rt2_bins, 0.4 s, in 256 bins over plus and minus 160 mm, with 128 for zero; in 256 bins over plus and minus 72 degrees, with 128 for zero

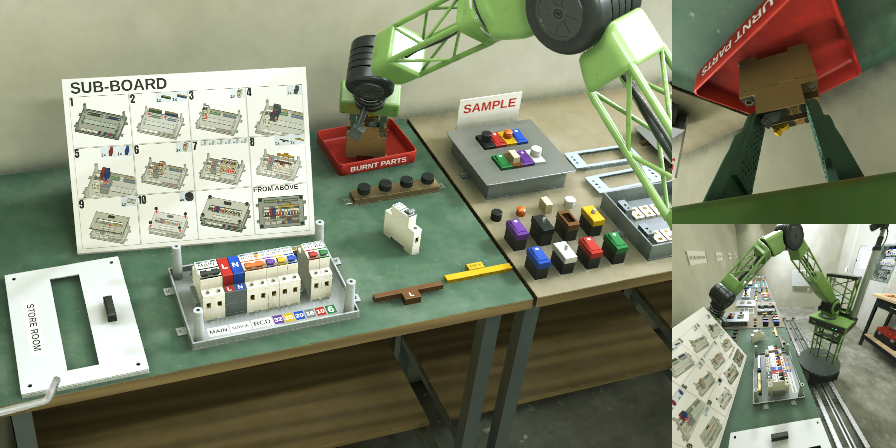R 1007 -308 81, 27 -50 -82, 87 48 0, 45. Base. Camera 176 1213 1165, 40 -68 -61, -84 -54 5

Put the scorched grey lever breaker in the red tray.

0 128 128 126 128 128 128 168 128 128 128
